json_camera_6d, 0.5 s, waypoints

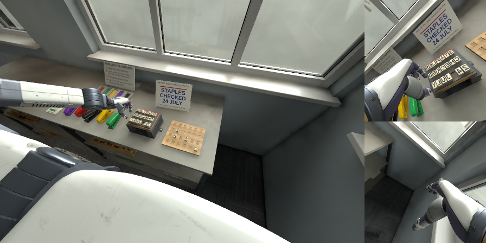R 548 204 310, 0 60 80, 38 -74 56, 96, tips 15 -12 123, 21 106 124, 4 106 125, -13 107 122, -28 104 102. L -305 -45 685, 0 60 80, -30 77 -57, 17, tips 16 -25 125, 15 -70 125, 6 -43 74, -10 -40 65, -21 -39 59. Base. Head 22 53. Camera 675, 0 -60 -80
{"right": {"position": [0.548, 0.204, 0.310], "rotation": [-0.927, -0.301, 0.226, 0.376, -0.741, 0.557], "gripper": 0.096, "thumb": [0.015, -0.012, 0.123], "index": [0.021, 0.106, 0.124], "middle": [0.004, 0.106, 0.125], "ring": [-0.013, 0.107, 0.122], "little": [-0.028, 0.104, 0.102]}, "left": {"position": [-0.305, -0.045, 0.685], "rotation": [0.954, 0.237, -0.182, -0.299, 0.766, -0.569], "gripper": 0.017, "thumb": [0.016, -0.025, 0.125], "index": [0.015, -0.070, 0.125], "middle": [0.006, -0.043, 0.074], "ring": [-0.010, -0.040, 0.065], "little": [-0.021, -0.039, 0.059]}, "base": [0.000, 0.000, 0.000], "head": [0.386, 0.926]}

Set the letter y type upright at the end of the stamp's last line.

{"right": {"position": [0.549, 0.204, 0.310], "rotation": [-0.927, -0.302, 0.225, 0.376, -0.740, 0.557], "gripper": 0.096, "thumb": [0.015, -0.012, 0.123], "index": [0.021, 0.106, 0.124], "middle": [0.004, 0.106, 0.125], "ring": [-0.013, 0.107, 0.122], "little": [-0.028, 0.104, 0.102]}, "left": {"position": [-0.300, -0.095, 0.625], "rotation": [0.951, 0.246, -0.186, -0.309, 0.761, -0.571], "gripper": 0.018, "thumb": [0.016, -0.024, 0.125], "index": [0.015, -0.069, 0.125], "middle": [0.006, -0.044, 0.074], "ring": [-0.010, -0.040, 0.066], "little": [-0.021, -0.039, 0.060]}, "base": [0.000, 0.000, 0.000], "head": [0.382, 0.926]}
